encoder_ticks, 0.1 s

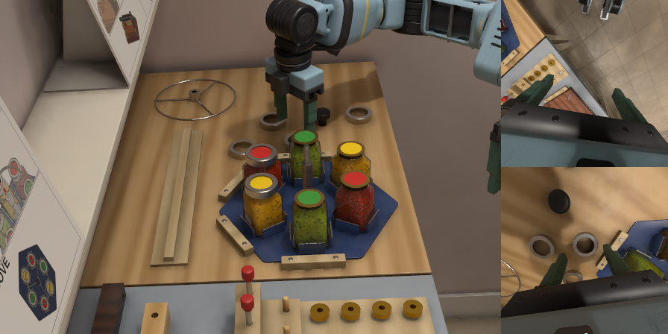R joints -32 65 73 111 82 -103 0, 271 -609 54, 0 0 -100, 4 100 0, 68. L joints 143 7 -85 88 -65 98 -96, 431 -32 252, 0 0 -100, 0 100 0, 110. Torso joints 388. Base. Camera 1119 285 805, -52 -64 -57, -74 66 -6
1683,2790,2874,3316,2983,871,2049,68,3677,2133,1082,3048,1303,3169,951,110,388,0,0,2048

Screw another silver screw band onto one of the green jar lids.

1681,2790,2864,3315,2979,878,2044,68,3677,2132,1082,3048,1303,3169,951,110,388,0,0,2048
